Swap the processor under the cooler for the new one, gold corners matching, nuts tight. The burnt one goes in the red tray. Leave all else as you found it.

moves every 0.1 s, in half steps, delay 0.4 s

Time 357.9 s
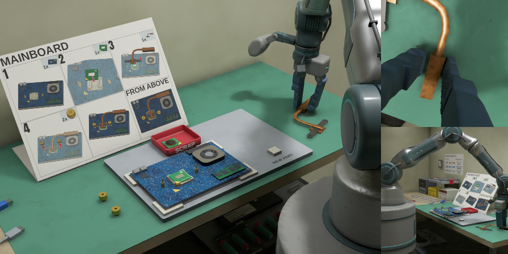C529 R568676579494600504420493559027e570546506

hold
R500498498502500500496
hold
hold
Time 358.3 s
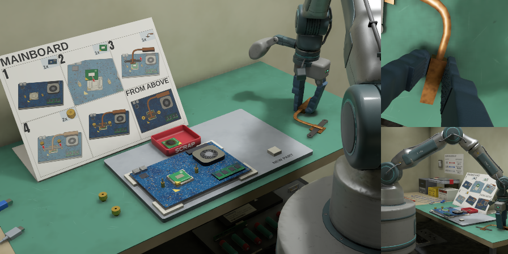C529 R568678579494600504420493559022e571547507

R498496498
R498496498500500500490
hold
hold
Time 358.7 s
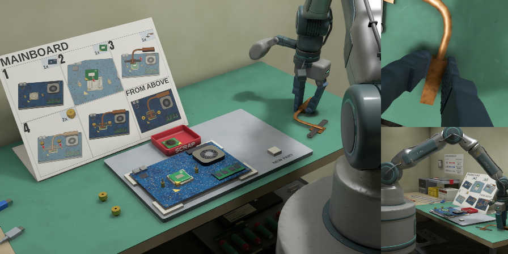C529 R568678579494600505420492559020e571547507

hold
hold
hold
R498488498
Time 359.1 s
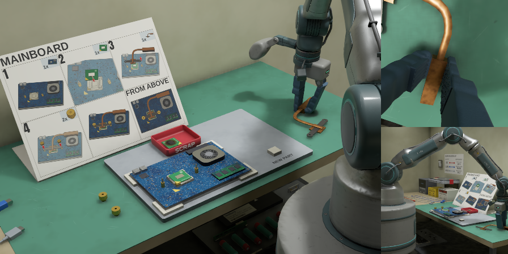C529 R568678579493600505420492559019e571547507

R498476498
R498458498
R498446496
R489442489
R473450477498502500500
R444466457498506500500
R421480440498510500500
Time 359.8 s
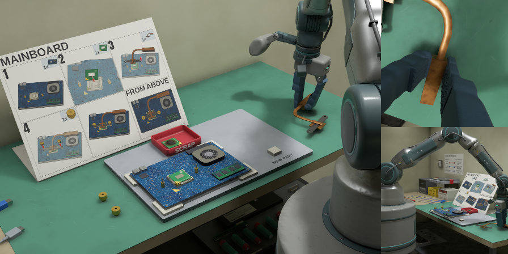C529 R568674579493600505420492559019e571545505

R401490427498512498500
R394494421498512498500
R392496419498514500500
R392498417498514500500
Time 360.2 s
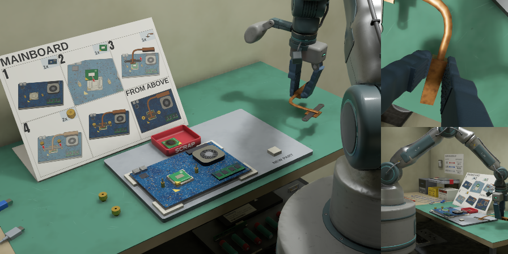C529 R562664575493600504421492561019e568537500

R392498419498512502500
R392498419498512502500
R394496419498514502500
R394498417498514500500
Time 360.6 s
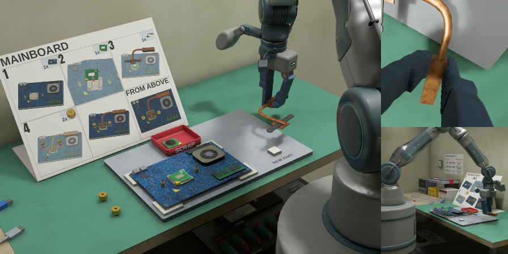C529 R544663562495600505426493567019e556530492

R392496419498512500500
R394498421498512502500
R405502427498512502500
R421508438498510502500
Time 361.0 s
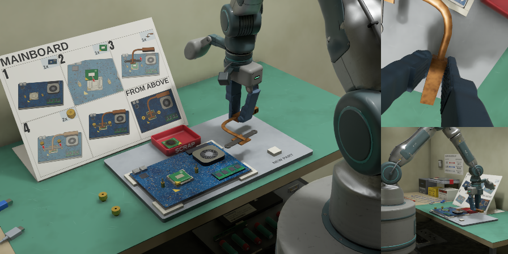C529 R522664546496600504433494574019e544525484

R448512459
R473512479500504502500
R492506492500502502500
hold
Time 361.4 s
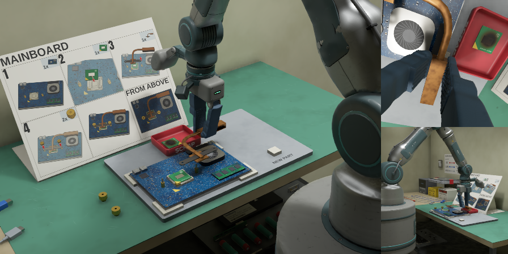C529 R498664528496600504441494581019e532524476

hold
hold
hold
R502498500
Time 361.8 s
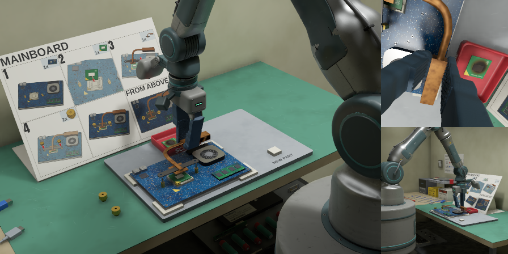C529 R490666523496600504444494583019e527525474

R504498502
R506498500
hold
hold
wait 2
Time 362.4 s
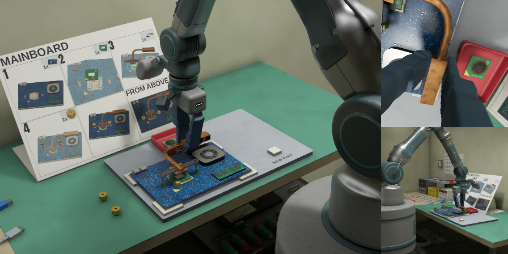C529 R490667523496600504444494583019e527525475

R502498500498500498500
hold
R502502498
R502504498
R502506498
R502508500
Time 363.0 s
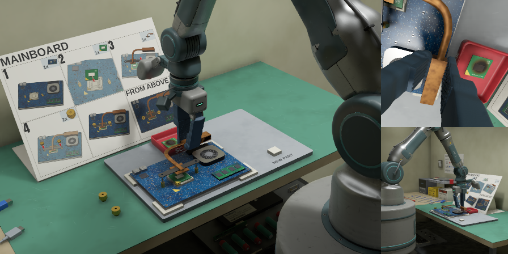C529 R490667523496600504444494583019e527525475

R502508498
R502506498
R502506500
R502504500
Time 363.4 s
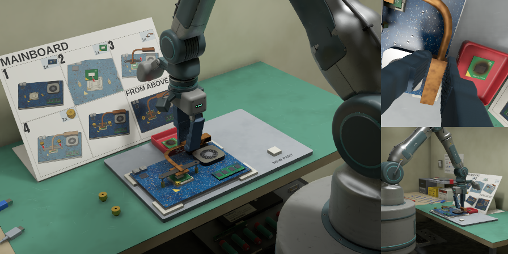C529 R490668523497600503444496583019e526526476

hold
R502498500
hold
hold
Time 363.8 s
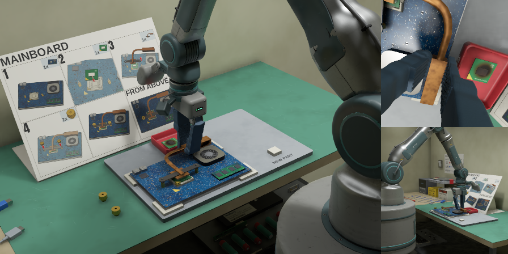C529 R490670523497600503444496583019e526528477

R502496500502500500510
R502494500502500500509
R502494500
R500496500
R500494500
hold
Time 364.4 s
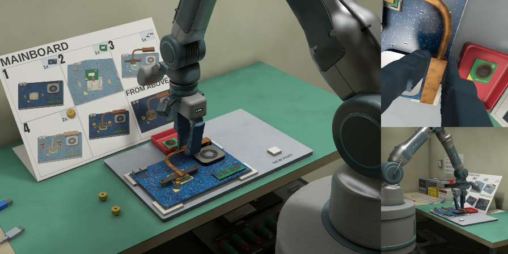C529 R490670523497600504444495583026e526528477

hold
hold
hold
hold
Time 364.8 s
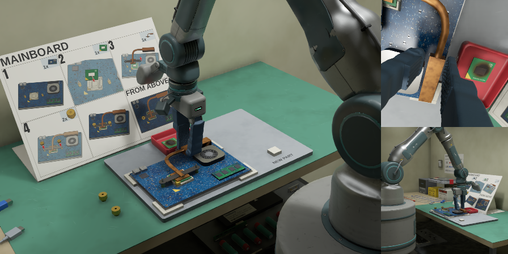C529 R490670523497600504444495583028e526528476

R502490500
R502482500
R502468498
R500460496500496500500
R493458486500482500500
R483464471500462500500
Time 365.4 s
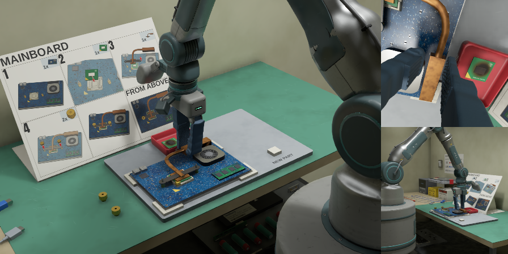C529 R490669523497600504444495583028e526527476

R468476450502432502500
R455488432502406502500
R448496419502390502500
R444496417500384504500
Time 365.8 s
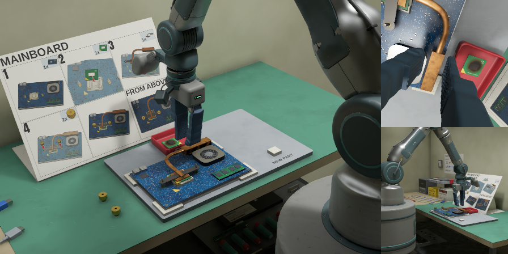C529 R489662522497600504437495578028e528523473

R446498415498382504500
R446498413498382506500
R444498413498382506500
R444496413496382504503
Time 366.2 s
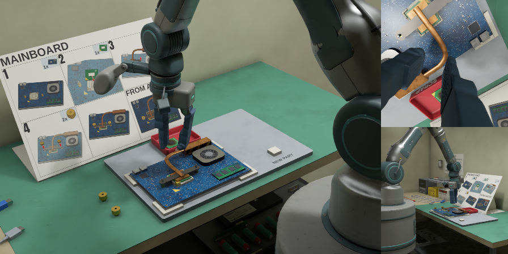C529 R479660508494600502402494521028e525520465

R446498413496382502500
R448500415496384502500
R454508424496398502500
R463516438494416502500
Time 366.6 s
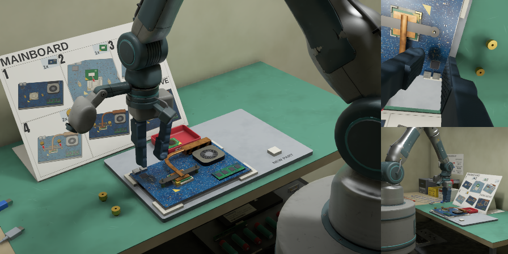C529 R468659491493600495420491441028e520520459

R478534459496444502500
R489546479498470502500
R496544492
R500530496
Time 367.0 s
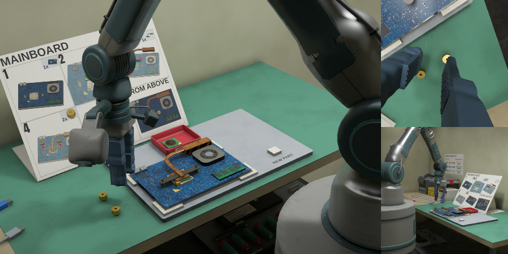C529 R457661475499599490484489402031e512522452

R502512498
R504502498500500500500
hold
hold
